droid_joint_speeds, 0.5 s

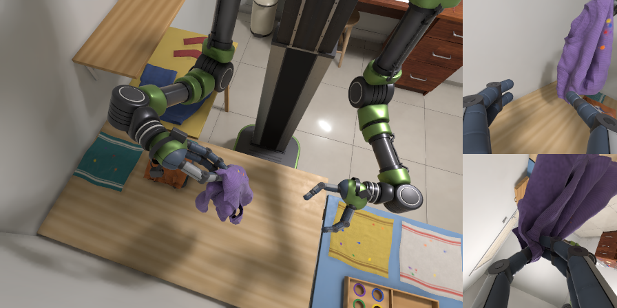R joints 15 17 108 80 -78 169, 572 -123 593, 0 87 -49, -78 -31 -55, 0, tips 0 -8 146, 12 7 147, -12 7 148. L joints 23 1 89 85 -110 7, 536 159 397, 67 -72 -17, -72 -69 8, 83, tips 0 50 145, 12 -49 146, -12 -50 147. Torso joints 844. Base. Camera 727 -52 1081, -39 -11 -91, -30 95 1

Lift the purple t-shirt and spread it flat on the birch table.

[0.01, 0.04, -0.06, 0.09, -0.11, -0.04, 1.00, 0.000, 0.000, 0.000, 0.000, 0.000, 0.000, 0.000, 0.000, 0.000, -0.03, 0.06, -0.09, 0.02, 0.11, 0.58, 0.38, 0.000, -0.004, 0.000, 0.000, 0.002, 0.000, 0.000, 0.006, 0.000, 0.000, 0.000, 0.000, 0.000]
